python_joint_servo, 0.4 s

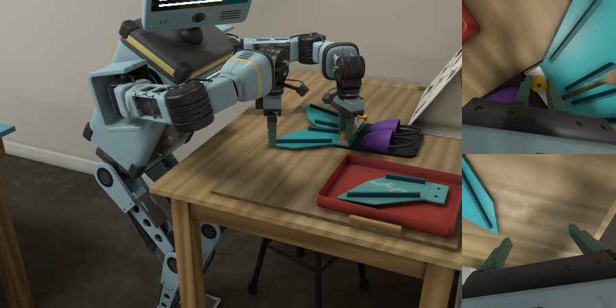R joints 133 31 -86 111 104 -96 -124, 439 -100 121, -1 0 -100, 43 -90 0, 110. L joints 123 25 -88 80 -89 93 103, 589 131 53, 1 0 -100, -74 67 -1, 28. Torso joints 357. Base. Camera 963 -1298 703, -43 79 -44, 88 47 -3
right.servo_j([2.314, 0.539, -1.501, 1.945, 1.809, -1.669, -2.163])
right.gripper.move(0.110)
left.servo_j([2.144, 0.436, -1.528, 1.394, -1.549, 1.628, 1.798])
left.gripper.move(0.028)
torso.move(0.357)
base.move(0.000, 0.000, 0.000)

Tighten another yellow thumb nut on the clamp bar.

right.servo_j([2.312, 0.538, -1.502, 1.943, 1.808, -1.668, -2.165])
right.gripper.move(0.109)
left.servo_j([2.140, 0.437, -1.535, 1.392, -1.548, 1.619, 0.865])
left.gripper.move(0.000)
